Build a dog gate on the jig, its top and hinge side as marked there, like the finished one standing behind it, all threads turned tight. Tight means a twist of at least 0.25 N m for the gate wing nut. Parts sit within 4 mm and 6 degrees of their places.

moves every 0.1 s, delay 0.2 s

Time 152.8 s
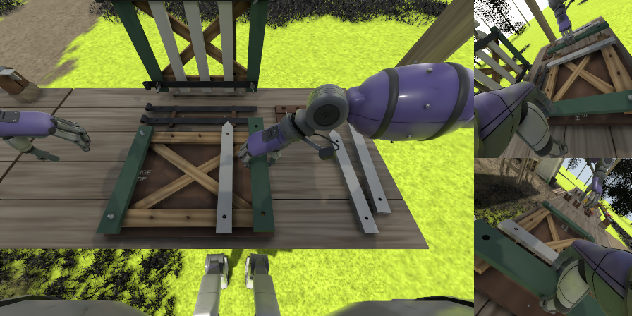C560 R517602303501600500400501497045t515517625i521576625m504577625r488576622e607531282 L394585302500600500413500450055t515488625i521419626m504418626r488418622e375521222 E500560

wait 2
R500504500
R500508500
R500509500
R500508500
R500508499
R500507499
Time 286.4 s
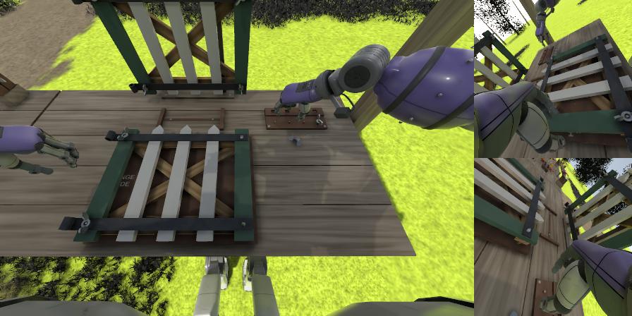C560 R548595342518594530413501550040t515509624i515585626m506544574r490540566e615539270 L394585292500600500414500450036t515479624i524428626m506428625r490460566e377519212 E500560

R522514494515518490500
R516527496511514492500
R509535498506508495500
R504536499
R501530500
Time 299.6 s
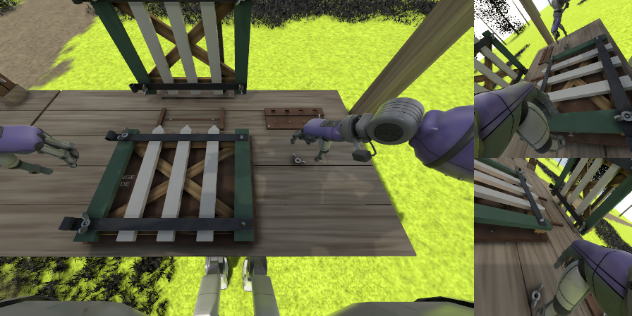C560 R555603318500600500429500570047t515504625i515589626m506544574r490540566e624538250 L394585292500600500414500450036t515479624i524428626m506428625r490460566e377519212 E500560

R501492501500472500500t500510500i500488500
R500499501500470500500t500509500i500490500
R500501501500470500500t500508500
R500504500500470500500t500500499i500496499
R500514500500473500500t501505498i501491498m500500498r500500498
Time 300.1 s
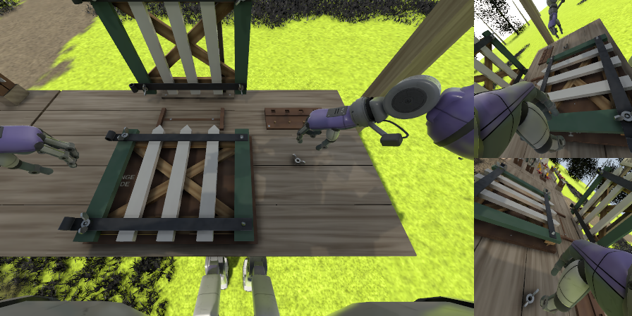C560 R556598318500600500406500535021t515521625i515571626m506544574r490540566e622538255 L394585292500600500414500450036t515479624i524428626m506428625r490460566e377519212 E500560

R500526500500477500500t500499500i500499500m500500501r500500501
R501533500500486500500t500504500i500498500m499500500r500501500
R501534500t500507499i500495499m500500497r500500497
R501528500t500499500i500502500m500500501r500500501
R500520500t500498501m500500502r500500502
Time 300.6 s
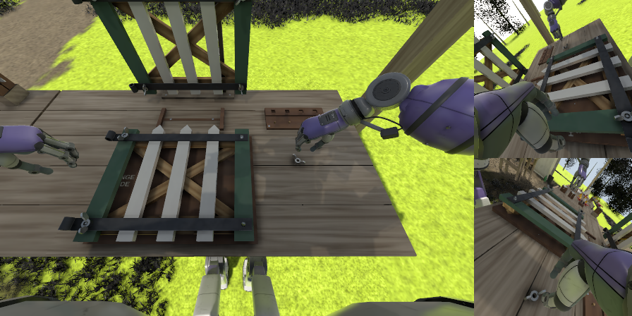C560 R556609318500600500400500498015t515525624i516566625m506543573r490541565e618545262 L394585292500600500414500450036t515479624i524428626m506428625r490460566e377519212 E500560

R500511500i499505501r500500502
hold
hold
hold
hold
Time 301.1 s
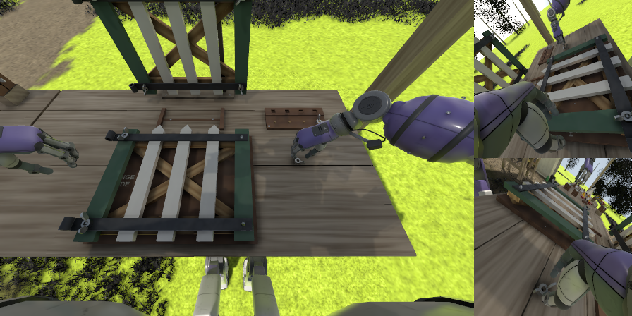C560 R556616318500600500400500498017t515525624i515569625m506543574r490540566e617547263 L394585292500600500414500450036t515479624i524428626m506428625r490460566e377519212 E500560

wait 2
R499509500e498500503
R499517500
R499519500
R500517500
R500509500
hold
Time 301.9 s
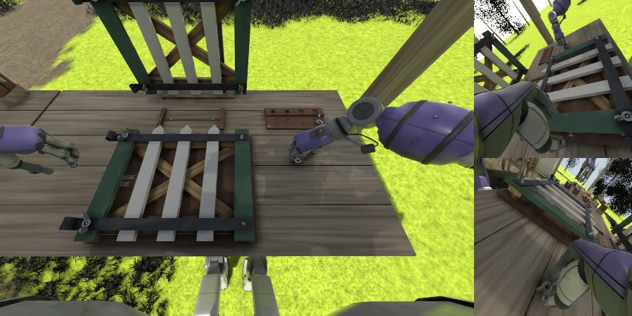C560 R556622318500600500400500498017t515525624i515569625m506543574r490540566e615550264 L394585292500600500414500450036t515479624i524428626m506428625r490460566e377519212 E500560

hold
Rt500506500i500495500
hold
Rt500506500i500495500
Rt500505500i501495500
Rt500505500i501495500
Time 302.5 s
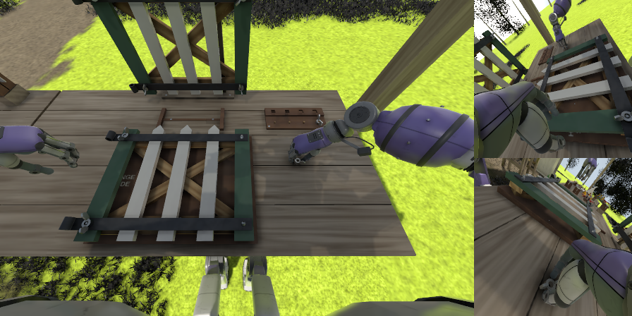C560 R556624319500600500400500498010t515529625i515566625m506543574r490540566e615550264 L394585292500600500414500450036t515479624i524428626m506428625r490460566e377519212 E500560

Rt500501500i500496500
Rt500504498i500495498m500500499
Rt501509497i501491497m500500497r500500497
Rt501513496i502489496
R500501500m500500497r500500497
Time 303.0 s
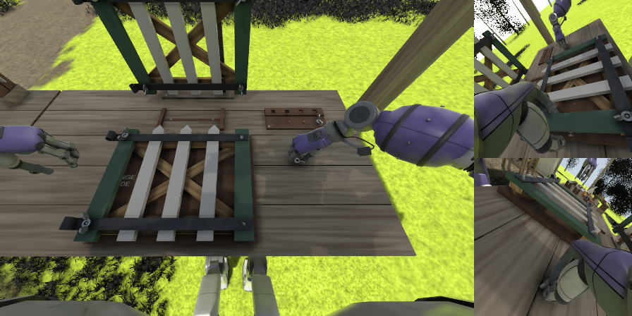C560 R556624319500600500400500498007t515531625i515563625m506544574r490540566e615550264 L394585292500600500414500450036t515479624i524428626m506428625r490460566e377519212 E500560

Rm500500497r500500497
Rm500500497
Rm500500497r500500497
hold
Rm500500497r500501497
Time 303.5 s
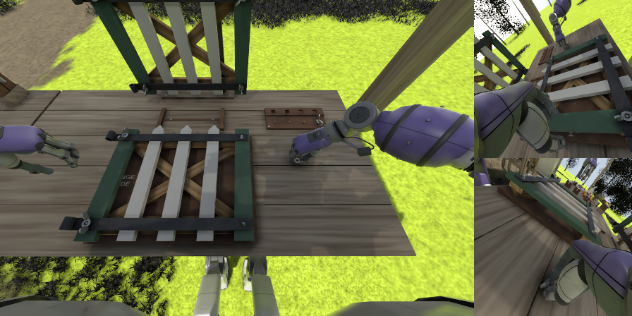C560 R556624319500600500400500498006t515532624i516562625m506544568r490540560e615550264 L394585292500600500414500450036t515479624i524428626m506428625r490460566e377519212 E500560

R500495500
R500484500m500500497r500501498
R500468500
R500453500m500501498r500501499
R495445502500499500500
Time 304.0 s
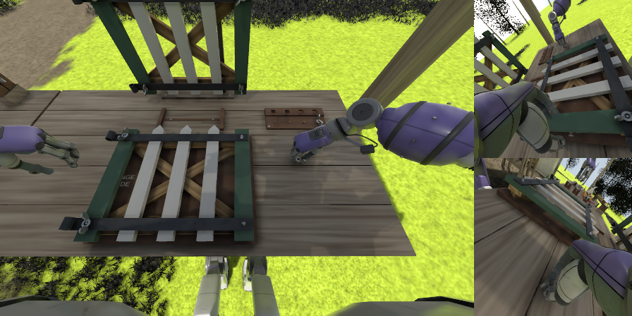C560 R556615318500600500400500498006t515532624i516562625m506544564r490542557e617547263 L394585292500600500414500450036t515479624i524428626m506428625r490460566e377519212 E500560

R486444504499497500500
R472457508499495500500e491490522
R454477514500493500500e479500536
R441493518500492500500e468508545
R438500518500491500500e461511546
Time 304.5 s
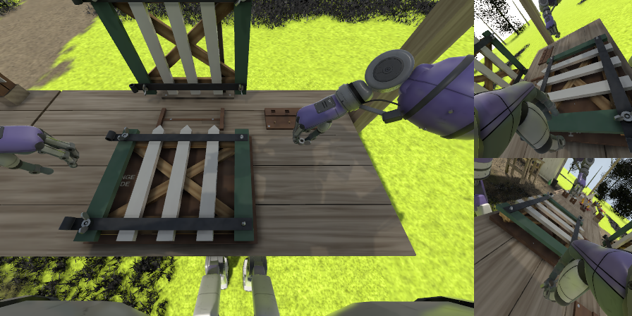C560 R544594322500600500400500491006t515532624i516562625m506545563r490542556e614542271 L394585292500600500414500450036t515479624i524428626m506428625r490460566e377519212 E500560

R438501518500491501500e456509544
R441501517500491500500e454507539
R448503515500492500500e456505531
R457508512500494500500
R471512508501496501500
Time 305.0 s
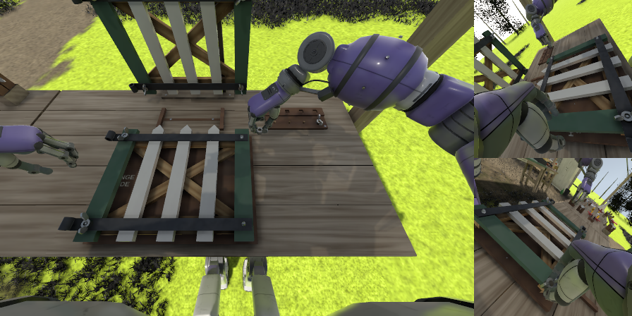C560 R513595330501600499403500475006t515532624i516562625m506545563r490542556e591546292 L394584292500600500414500450036t515479624i524428626m506428625r490460566e377518212 E500560

R485516504
R495512502
R499506500500500500500
hold
hold
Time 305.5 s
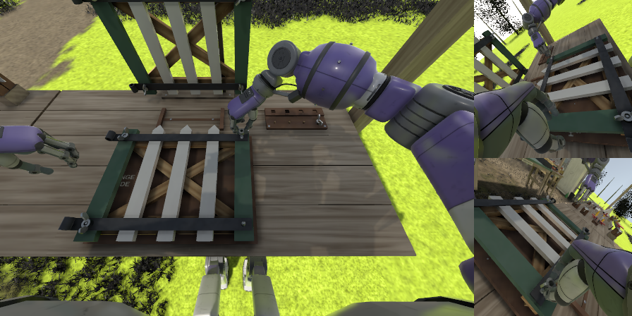C560 R505600333500600500404500472006t515532624i516562625m506545563r490542556e583549296 L394585292500600500414500450036t515479624i524428626m506428625r490460566e377519212 E500560

hold
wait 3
R501506502
R502511503501500501500
R502512502
R501508501500503501500
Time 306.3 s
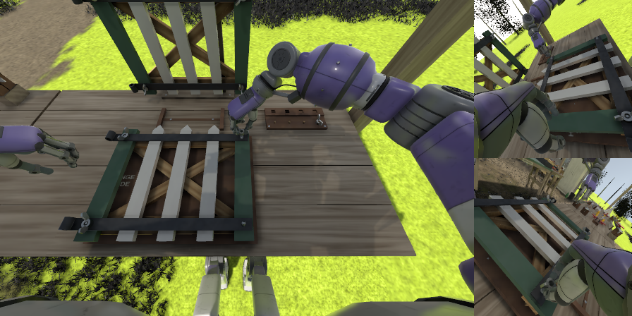C560 R505602333500600500404500472006t515532624i516562625m506545563r490542556e582550295 L394585292500600500414500450036t515479624i524428626m506428625r490460566e377519212 E500560

R500504500500520500500t502512497m500500499r500501499
R501502499500537500500e526496487
R501501499500544500500
R501501499500544501500e519501487
R500501499500544501500
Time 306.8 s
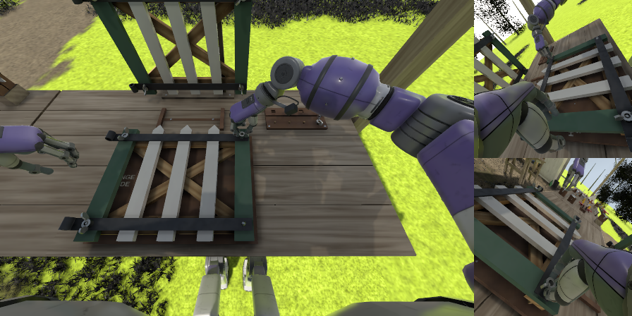C560 R506605334500600501400500507006t514533624i516563625m506545562r490543556e590550291 L394585292500600500414500450036t515479624i524428626m506428625r490460566e377519212 E500560

R500500499500544501500
R500501499500545500500
R499501500500547500500t504511497
R499501500500549500500
R499501500500549500500
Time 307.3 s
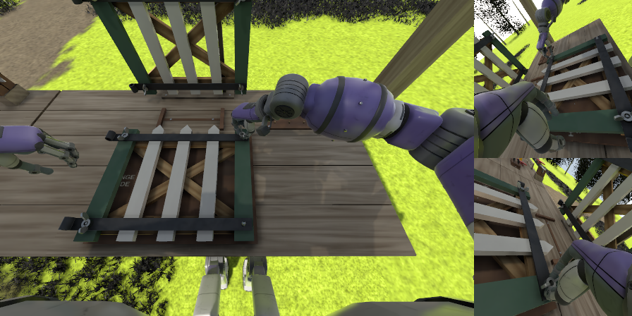C560 R506605333500600501435499576006t514533624i516563625m506545562r490543555e591557287 L394585292500600500414500450036t515479624i524428626m506428625r490460566e377519212 E500560

R499501500500549500500e463521509
R500501500500549500500
R500500500500538499500
R500501500500518499500
R500501500
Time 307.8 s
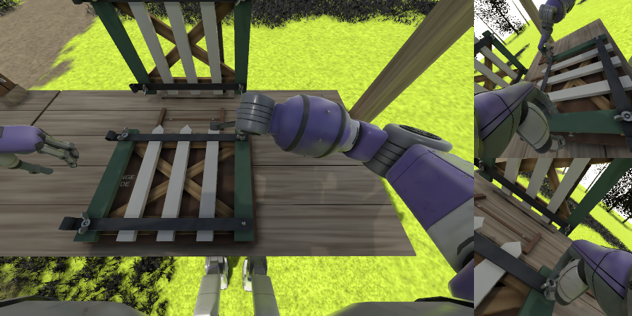C560 R505605333499600502516498599006t514533624i516563625m506545562r490543555e574567290 L394585292500600500414500450036t515479624i524428626m506428625r490460566e377519212 E500560

Rt505511497i501489497
hold
hold
R500497501499500500500t503508498i501492498
R500493501498500500500t500502499i500498499
